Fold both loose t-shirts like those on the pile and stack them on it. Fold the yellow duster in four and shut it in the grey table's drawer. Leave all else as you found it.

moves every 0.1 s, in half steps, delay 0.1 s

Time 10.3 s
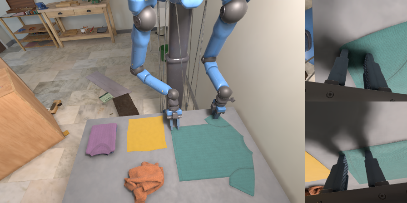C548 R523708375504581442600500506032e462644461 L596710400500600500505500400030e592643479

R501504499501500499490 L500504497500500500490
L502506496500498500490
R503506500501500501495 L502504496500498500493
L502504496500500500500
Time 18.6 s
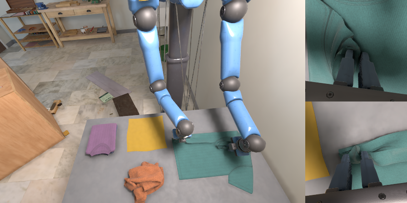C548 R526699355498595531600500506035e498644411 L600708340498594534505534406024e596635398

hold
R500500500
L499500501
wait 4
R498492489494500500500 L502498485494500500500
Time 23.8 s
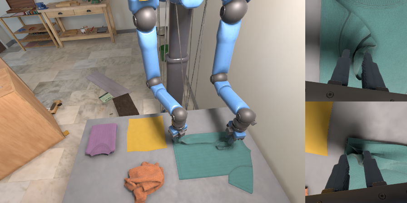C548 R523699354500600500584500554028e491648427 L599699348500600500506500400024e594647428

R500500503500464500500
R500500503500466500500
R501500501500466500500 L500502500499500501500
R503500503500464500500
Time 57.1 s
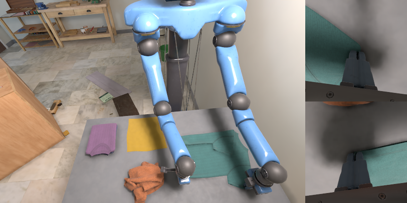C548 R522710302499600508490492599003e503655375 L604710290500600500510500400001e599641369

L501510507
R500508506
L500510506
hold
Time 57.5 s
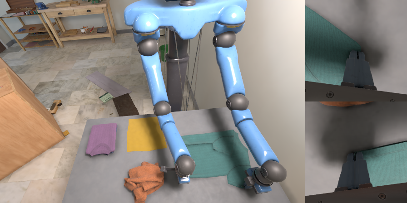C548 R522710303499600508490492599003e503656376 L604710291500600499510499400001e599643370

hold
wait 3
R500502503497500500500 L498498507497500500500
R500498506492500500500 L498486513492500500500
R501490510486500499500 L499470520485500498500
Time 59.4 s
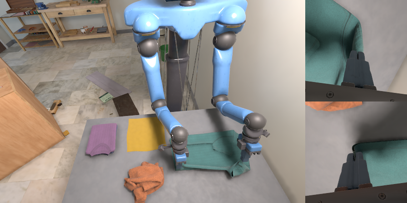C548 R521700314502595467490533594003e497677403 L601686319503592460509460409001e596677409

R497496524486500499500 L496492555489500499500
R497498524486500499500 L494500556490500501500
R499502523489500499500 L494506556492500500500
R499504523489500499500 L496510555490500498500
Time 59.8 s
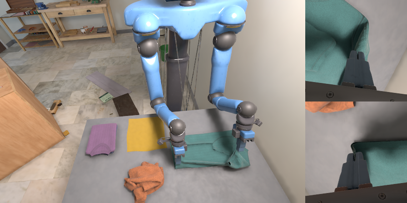C548 R520700319503591459491541591003e495680413 L600686330503589454509454412001e595682423

R497502521486500499500 L497512554489500499500
R497504521486500499500 L496516552489500499500
R499506520486500499500 L496520552489500499500
R499510520486500499500 L496526549490500501500
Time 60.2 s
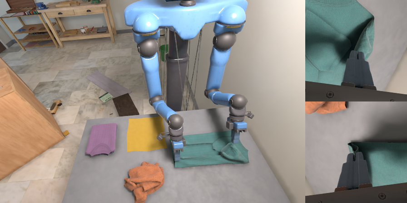C548 R520701324504586449491551585003e492683423 L599689343503584445509445417001e594685441

R498512518489500499500 L496534547492500500500
R498514515489500499500 L496538541490500498500
R498516515486500499500 L497540535489500499500
R499516514486500499500 L497542532489500499500
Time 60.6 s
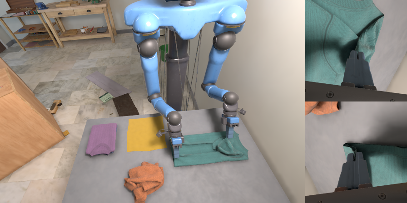C548 R519704328504580441491559580003e489685432 L598697352504579439509439421001e593684460

R499516514487500498500 L498544531489500499500
R498516510489500499500 L497540524492500500500
R500512506492500500500 L498532515494500500500
L498518507
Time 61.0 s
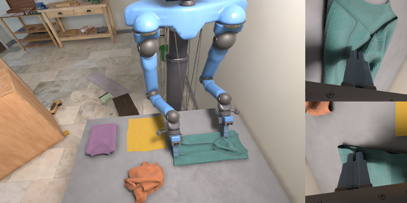C548 R519707330505576435492565575003e486685439 L597705357504576435508435425001e593681473

R500502500
hold
hold
hold
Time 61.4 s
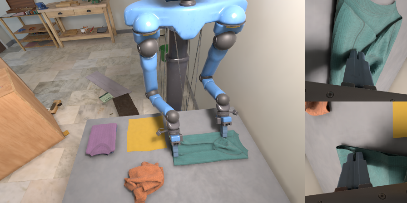C548 R519708330505575434492566575003e486685439 L597707357504575434508434425001e593681474

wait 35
R500500500500500500510
hold
hold
hold
hold
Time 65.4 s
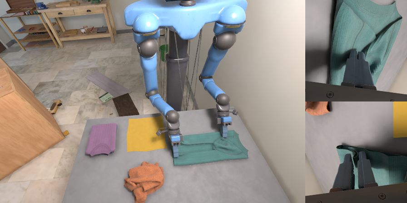C548 R519707330505575434492566575013e486685439 L597707358504575434508434425001e593681474

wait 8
R500498506
R498496513
R499492520
R500490521
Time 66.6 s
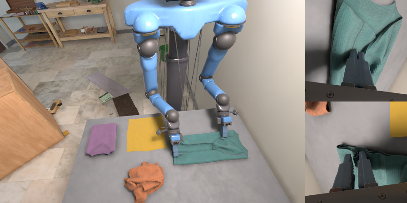C548 R519707332505575434492566575013e485685441 L597707357504575434508434425001e593681474

R500490518
R498494513
R498496507
hold
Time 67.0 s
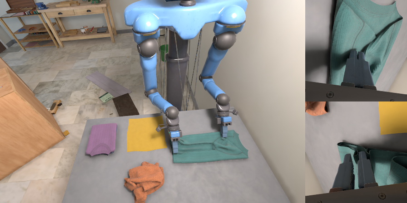C548 R519705335505575434492566575013e484685444 L597707358504575434508434425001e593681474

hold
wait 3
R501500499
hold
hold
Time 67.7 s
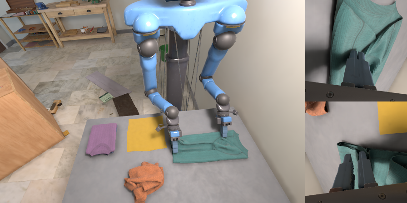C548 R519705335505575434492566575013e484685443 L597707358504575434508434425001e593681474

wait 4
R500498500 L501498501
R500490500 L501490501
R500474500e500482500 L500474500e500482500
R500460500e500464500 L500460500e500464500
R500454500e500456500 L500456500e500456500
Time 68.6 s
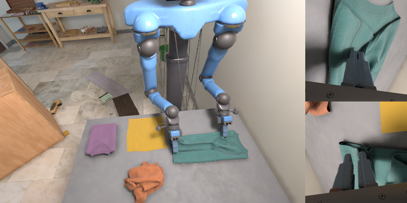C548 R519701335505575434492566575013e484681443 L597702358504575434508434425001e593677474

R501460501e499458501 L500462500e501458501
R500472500e498464504 L500472500e500464503
L500488500
hold
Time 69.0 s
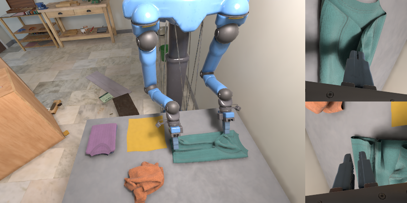C548 R519694335505575434492566575013e484674443 L597695358504575434508434425001e593670474

hold
hold
hold
hold
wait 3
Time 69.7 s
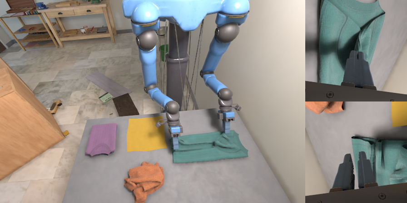C548 R519694335505575434492566575013e484674443 L597695358504575434508434425001e593670474

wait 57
R508500503506500500540 L502502496506500500540
R517502507514500501540 L500502492514500501540
R526506508523502501540 L502504487523500501540
R531508510530502503540 L504506483530500500540
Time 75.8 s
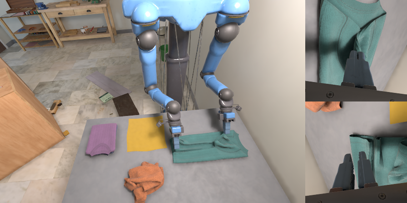C548 R521694337504580440492560579019e487674438 L597696357504580440509440421010e593672466

R532510512534500502540 L504506480533502500540
R532510512534500502500 L501506483534502502534
R528510510533502500500 L501506486534500502500
R525512510533502500500 L502504485533500500500
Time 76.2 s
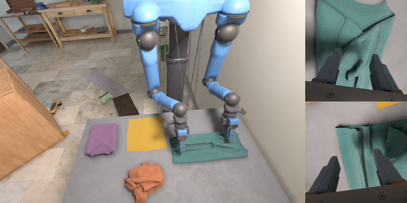C548 R529697339502593463492537593066e493673426 L598698352502593464509464407065e593674447

R523514511533500500500 L501506483531502502500
R522516510531500502500 L499510484531502502500
R519526507531500502500 L499522484531500502500
R518538505528500502500 L499534484528500502500
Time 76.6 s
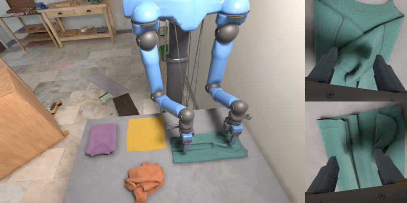C548 R534700341501599484492516598066e499670416 L598700349501599484508484402065e594673430

R512536505523500501500 L501534489523500501500
R508526503517500501500 L499524493517500501500
R504512502 L500512497
hold
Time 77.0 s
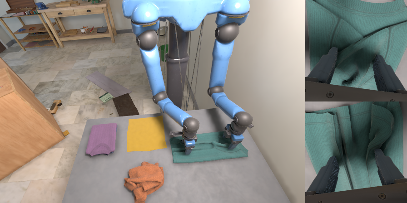C548 R536707342500600499492500600066e501668411 L598706347500600500508500400065e595671423

R500500503
R501500501500500500500
R500500500
hold
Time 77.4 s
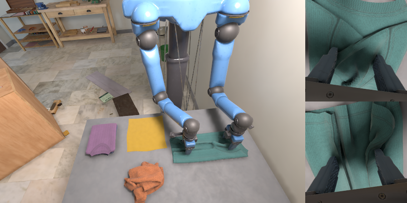C548 R536707342500600500492500600066e501668411 L598706347500600499508499400065e595671423

hold
R500500500 L499500501
R500502500 L499502501
L500504500
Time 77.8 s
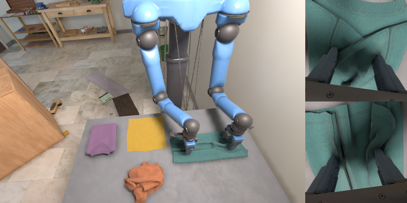C548 R536708342500600500492500600066e501668411 L598706347500600499508499400065e595671424

R500502500 L500506500
R500502500
R500502500 L500504500
R500502500 L500504500
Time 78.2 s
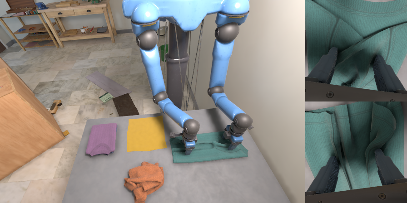C548 R536708342500600500492500600066e501668411 L598707347500600499508499400065e595671424

L500504500
R501502501 L500504500
R500504500
R500504500 L500502500
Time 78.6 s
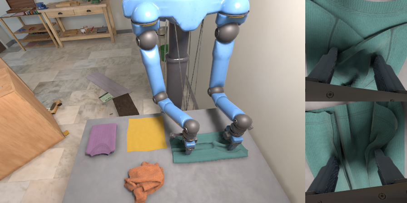C548 R536709342500600500492500600066e501668411 L598708347500600499508499400065e595671424

L500504500
hold
R499502501500500500505 L500504500500500500504
hold
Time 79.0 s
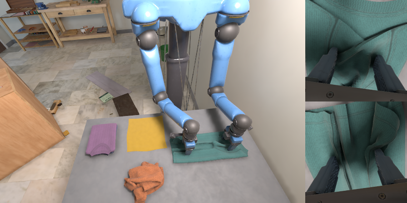C548 R536709342500600500492500600066e501668411 L598709347500600499508499400065e595671424

R500502500
L500502500
R500502500500500500505 L500504500500500500505
R500504500
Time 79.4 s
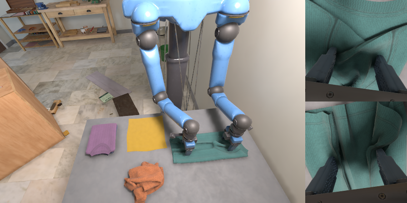C548 R536709342500600500492500600076e501668411 L598709347500600499508499400074e595671424

R500504500500500500504
R500502500
hold
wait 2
R500504500
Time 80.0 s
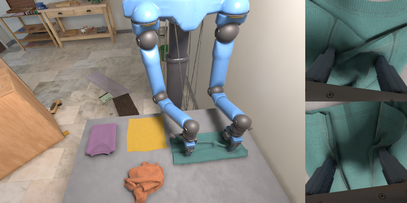C548 R536710342500600500492500600079e501668411 L598709347500600499508499400074e595671424

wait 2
L500504500
R501502507500506500500 L502504496500506500500
R505502514500512500500 L505502488500512500500
R507504520500518500500 L507502481501518499500
R508502527500524500500 L508504474501524499500
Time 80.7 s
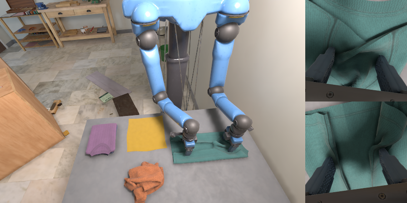C548 R537709344500600500498500600080e500669413 L599709345500600499502499400074e595671422

R510502529500526500500 L506502471500526500500
R511504528500526500500 L504502472500526500500
R510504529500526500500 L502502472500526500500
R511502530500526500500 L499502472500526500500
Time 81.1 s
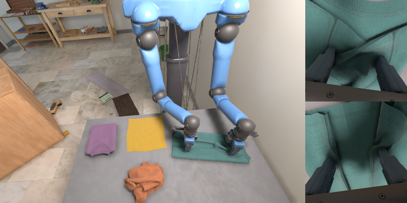C548 R539709351499600499520501598080e499670417 L600709339500600500480500402074e595669416

R513502529500528500500 L495502470500526500500
R511504528500528500500 L493504471500526500500
R510502526500526500500 L490502471500528500500
R510502526501526499500 L489502472500528500500
